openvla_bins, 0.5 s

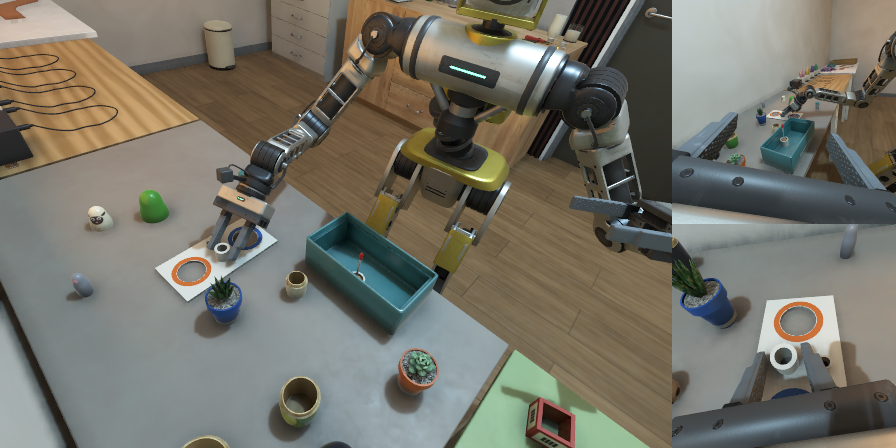R -229 51 712, -42 90 -10, -88 -38 28, 42. L 373 -10 500, -97 -18 15, 21 -37 90, 110. Base. Camera 572, 10 -72 -68

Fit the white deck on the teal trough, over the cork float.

128 129 128 127 127 129 4 128 128 128 128 128 128 255 128 128 128
